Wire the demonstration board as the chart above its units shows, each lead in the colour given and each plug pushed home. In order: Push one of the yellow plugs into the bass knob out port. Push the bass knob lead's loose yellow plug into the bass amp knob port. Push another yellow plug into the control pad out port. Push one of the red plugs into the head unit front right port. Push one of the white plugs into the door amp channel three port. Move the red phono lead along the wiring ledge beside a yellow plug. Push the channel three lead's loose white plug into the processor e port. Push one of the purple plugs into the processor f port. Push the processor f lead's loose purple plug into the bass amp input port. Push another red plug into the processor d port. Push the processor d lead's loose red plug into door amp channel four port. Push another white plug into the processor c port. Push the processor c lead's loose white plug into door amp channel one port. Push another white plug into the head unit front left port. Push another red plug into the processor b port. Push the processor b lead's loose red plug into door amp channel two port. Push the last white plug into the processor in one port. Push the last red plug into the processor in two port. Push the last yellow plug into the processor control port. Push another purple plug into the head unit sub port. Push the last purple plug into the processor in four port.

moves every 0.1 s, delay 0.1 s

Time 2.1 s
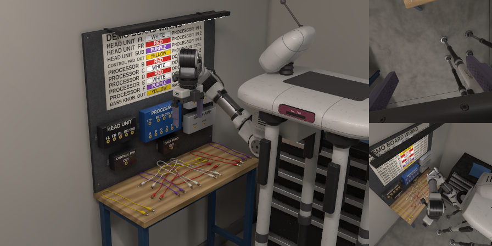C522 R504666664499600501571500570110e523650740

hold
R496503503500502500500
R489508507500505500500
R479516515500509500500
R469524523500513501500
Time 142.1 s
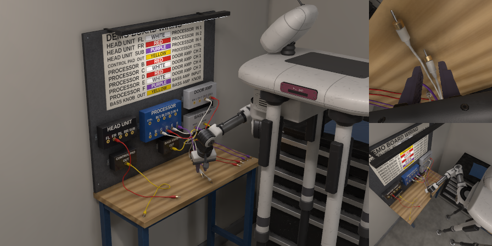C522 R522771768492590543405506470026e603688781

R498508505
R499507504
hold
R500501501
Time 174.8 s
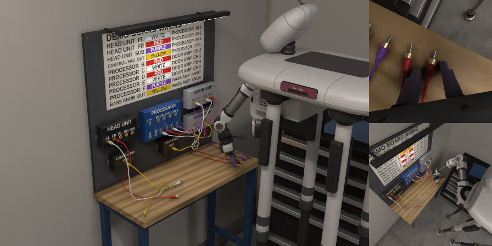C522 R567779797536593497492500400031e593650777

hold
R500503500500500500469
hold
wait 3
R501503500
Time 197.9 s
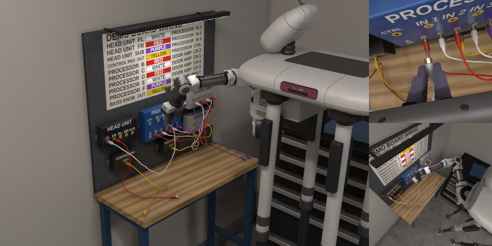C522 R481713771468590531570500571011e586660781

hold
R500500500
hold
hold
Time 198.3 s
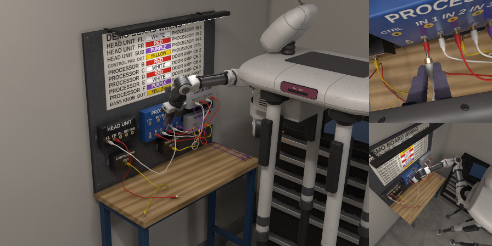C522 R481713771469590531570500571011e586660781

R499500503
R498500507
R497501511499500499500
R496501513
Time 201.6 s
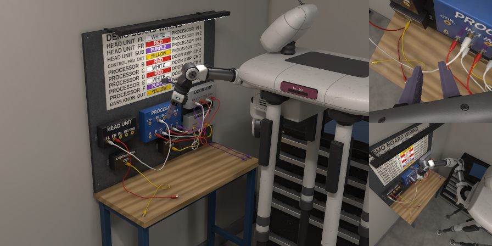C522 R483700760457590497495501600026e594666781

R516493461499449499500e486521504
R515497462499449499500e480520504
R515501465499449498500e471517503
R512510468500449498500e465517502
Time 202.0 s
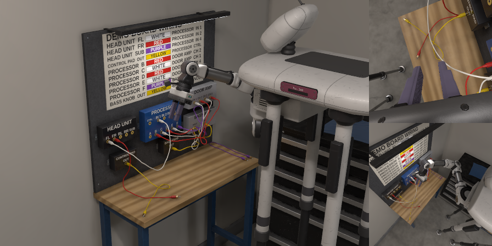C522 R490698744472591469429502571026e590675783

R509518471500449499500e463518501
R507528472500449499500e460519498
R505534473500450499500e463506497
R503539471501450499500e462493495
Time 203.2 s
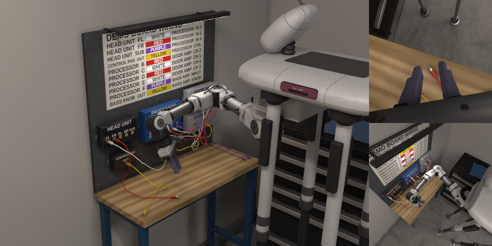C522 R495746713540592501485507401026e540679773

R488548513500465501500
R491537512500475501500
R493523509500484501500
R496511504
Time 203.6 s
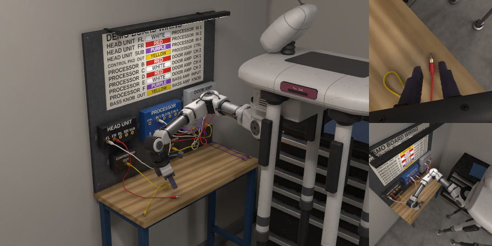C522 R491764718535592519530508405026e532685768

R499503501500498501500
hold
hold
R500504500500499500500
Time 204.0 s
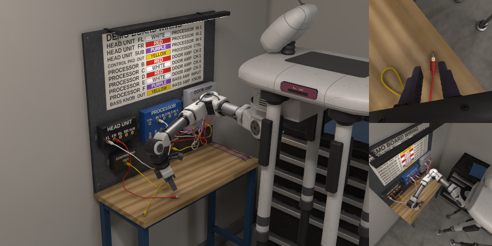C522 R490766718533592520534508406026e532686768

R500509501
R501515501500498500500e498505498
R501518501500497500500e498506498
R501518501500497500500e498507498
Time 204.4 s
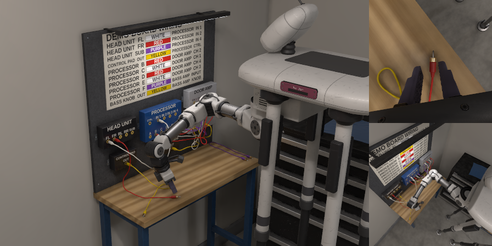C522 R491770718533592521536508407026e531687768

R500515501500498500500
R500511501
R500510501
R500510501
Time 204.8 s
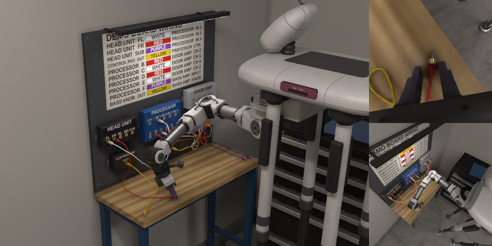C522 R491776719532592522539508408026e530690767

R500508500
R500505500
hold
hold
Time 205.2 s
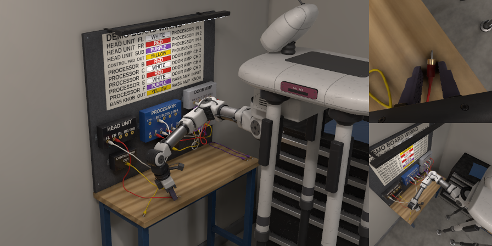C522 R491779719532592522539508408026e530692767

R500502500500500500474
hold
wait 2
R499502501501500501500
hold
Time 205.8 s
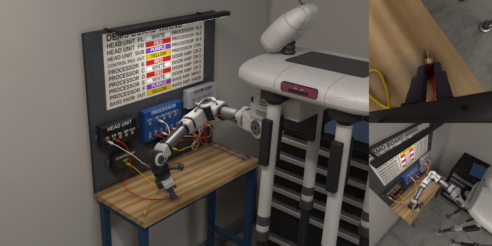C522 R491779719533592521539508408012e530692767

R500496501
R500485500
R502469498500502500500e503482504
R506455497500506500500e506474506
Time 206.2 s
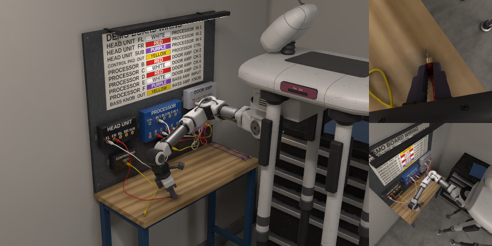C522 R491776719532592522539509408011e531690767

R511445496500515500500
R516439496499525499500
R520441498499533499500e529475516
R523447501499538499500e537476518
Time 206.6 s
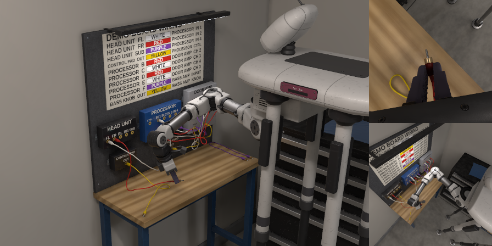C522 R496751717536593512513508401011e540677773

R523457506499541499500e543481518
R521467511499542499500e548485517
R517476514499543499500e550490515
R513480517499542500500e552491512
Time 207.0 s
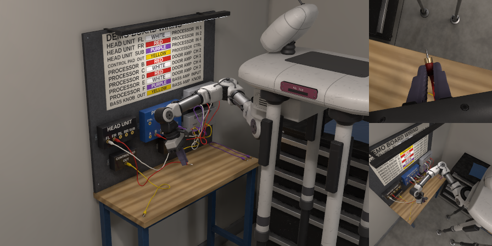C522 R505735720536593489456507411011e559670780

R510482518499542500500e553491509
R508483520499541500500e552490505
R507484521500541500500e552490502
R505485521500541501500e550489498
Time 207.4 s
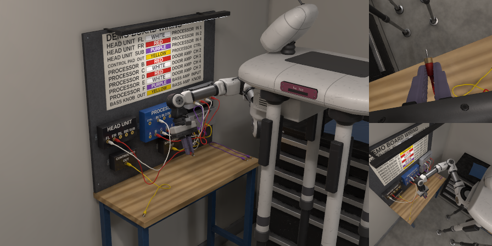C522 R509728727525592471416506446011e576667782

R503486522500541501500e548488495
R501486525500541501500e545487492
R498487527500542500500e542488491
R496489528500542500500e536486489
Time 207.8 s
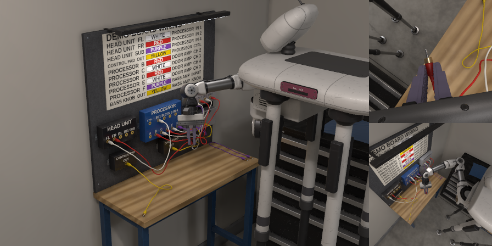C522 R510722736502593463400504503011e596662780

R493490529500541501500e530484488
R491491531500541501500e525481487
R489492533501541501500e519479487
R488493535501541500500e513490492
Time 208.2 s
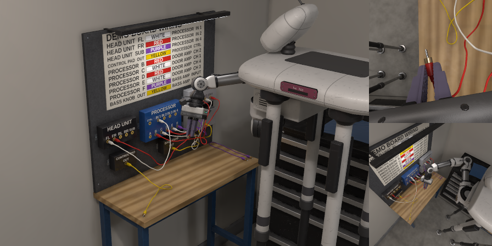C522 R508717749480593468420503560011e609656775

R487493536501542500500e508497496
R485494537501542500500e502499499
R484495536501542500500e496500502
R483496533501542500500e490503505
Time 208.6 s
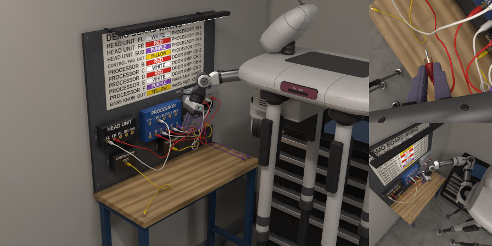C522 R502714764465593487469502595011e613653773

R483498529501542500500e484499505
R482498525501542500500e477500507
R482498518501540500500e472498507
R482500509500537500500e468501508
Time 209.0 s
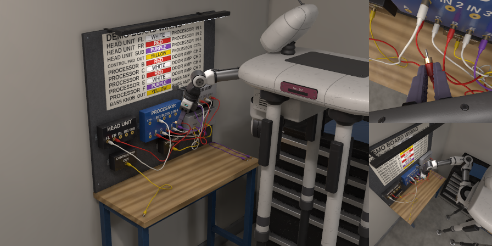C522 R495713777464593510528501596011e606653775

R485501502500530500500e469500506
R488501497500522500500
R493501496500513500500
hold
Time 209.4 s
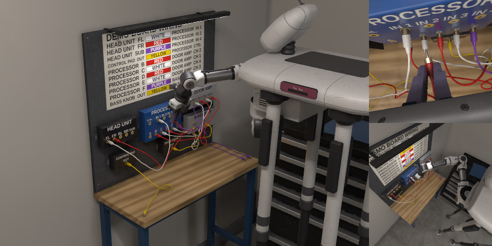C522 R488713779472593525567500575011e594653778

R499500500500501500500
hold
R500500500
hold
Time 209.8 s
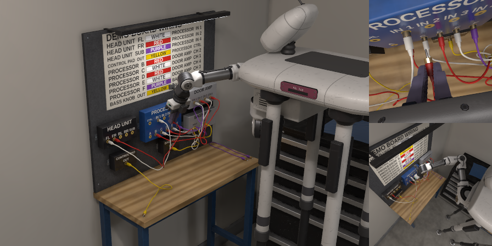C522 R487713778473593526570500571011e592652778

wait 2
R499500503
R499500507
R498501511501500500500
R497501514
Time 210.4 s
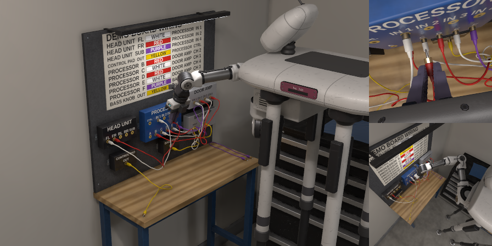C522 R487713779473593526570500571011e592652778

R494501513
R492501512
R492500510
R492500508501500501500e494499500
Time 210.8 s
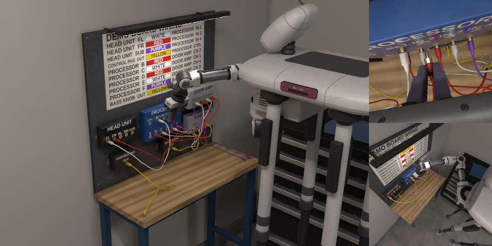C522 R485714785473592527570500571011e591654779

R492500507
R493499507501500501500
R492500507501500501500
R491500508
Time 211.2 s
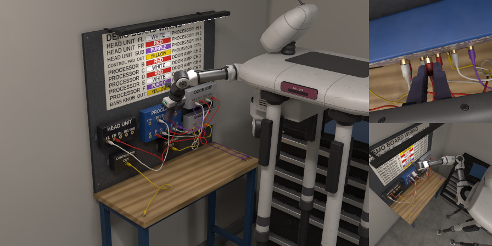C522 R482714788473592528570499571011e588654779

R491500508501500502500
R491500509
R491500509502500503500
hold
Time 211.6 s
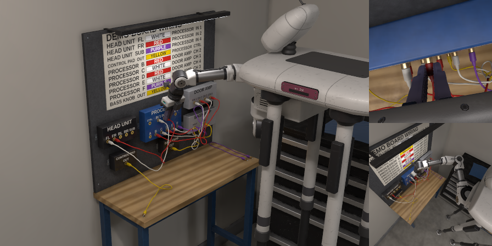C522 R481714789474593527570500571011e587655779

hold
hold
hold
R495500504
R499500501503500503515
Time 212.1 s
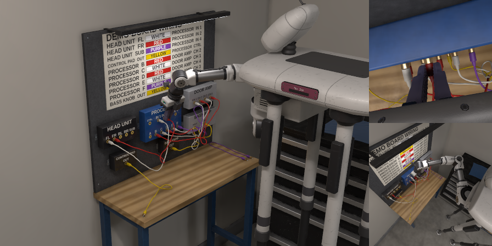C522 R481714789474593527570500571011e586655779

R500500500
hold
hold
hold
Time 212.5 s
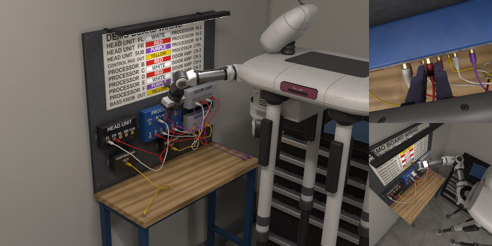C522 R481714789472592528570499571021e588655779

hold
R501499499
R507495494e507492497
R513490486
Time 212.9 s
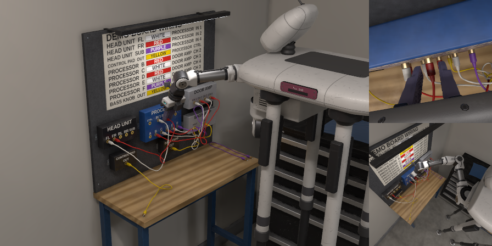C522 R482714788471591529570500571026e588655779

R519486472500497500500e518499498
R521487459500493500500e519508500
R517496446500489500500
R510506438500484500500
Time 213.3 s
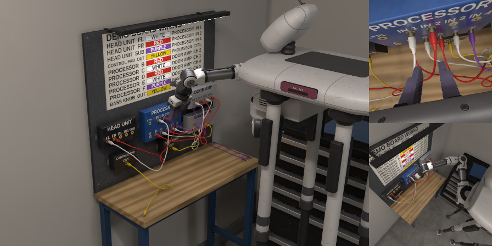C522 R489708775469591527566500576026e595654778

R502515433500479500500
R498519433500475500500e484509504
R493524434500470499500e477511506
R490527436499467499500e472516507
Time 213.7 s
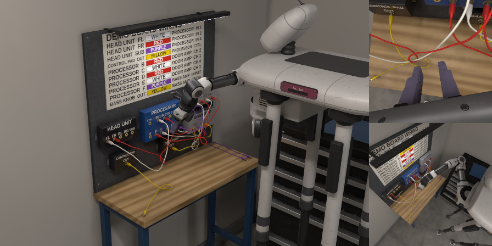C522 R490714747462591517538499592026e593657779

R486530437499464500500e466522507
R484531439499461500500e461524505
R482534441499460500500e457527503
R480536444499460501500e452528498
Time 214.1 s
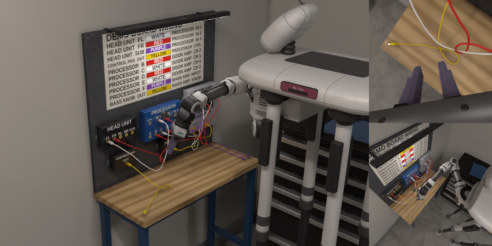C522 R484727721460591494485500599026e579665782

R477539448499459501500e450530495
R475541453499458501500e448531490
R473544458499458501500
R472545462500459501500
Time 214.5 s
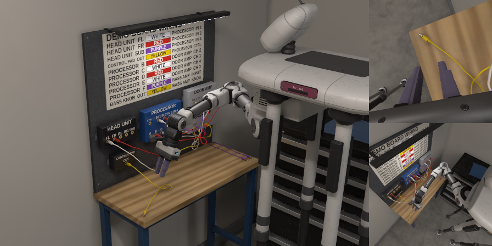C522 R474744699470591471432500573026e558677780

R473545470500462500500
R475541477499466500500e459530477
R481531486499474501500e471523481
R487521492500483501500e482515487
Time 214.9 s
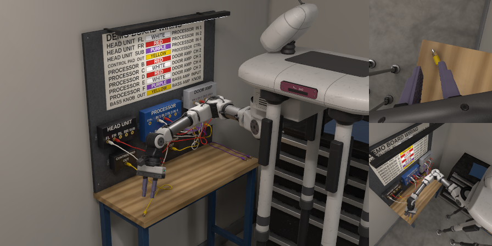C522 R463763687489591459404501528026e538691771

R493510497500492501500e491507493
hold
hold
hold
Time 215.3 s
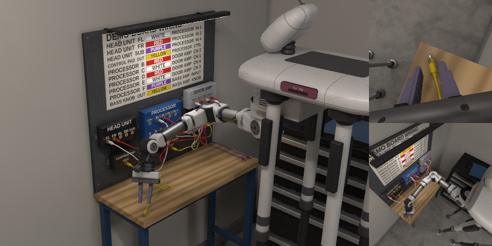C522 R461767686493591458402500518026e533695768

hold
R500504500
R500510500500499500500
R500515500
R500518500500499500500
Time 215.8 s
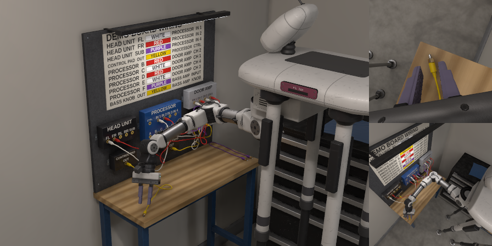C522 R461769686493591458401500517026e533698767

R500517499500499500500
R500514499
R500512500e498503498
R500511500
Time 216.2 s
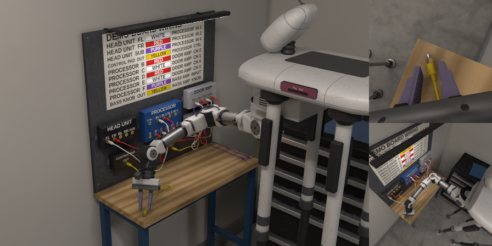C522 R461775686493591458401500516026e533701766

R500509500
R500508500500499500500
hold
hold
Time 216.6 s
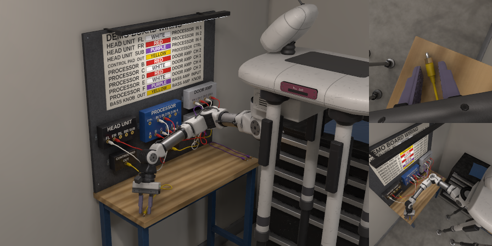C522 R461779686494591458401500515026e532702766

R500503501501500500474
hold
hold
hold
